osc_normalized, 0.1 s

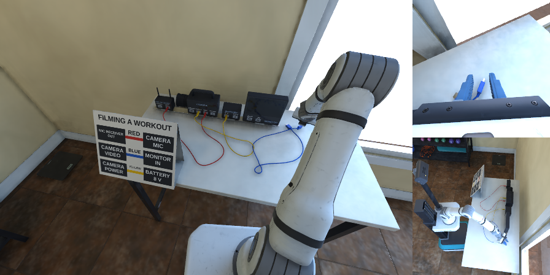R 691 -309 910, 55 -38 -74, -54 -84 2, 31. Base. Camera 2 155 1520, 66 4 -75, 6 -100 0

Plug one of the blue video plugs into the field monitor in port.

[0.016, 0.019, 0.008, 0.004, 0.005, 0.114, 0.43, 0.000, 0.000, 0.000]
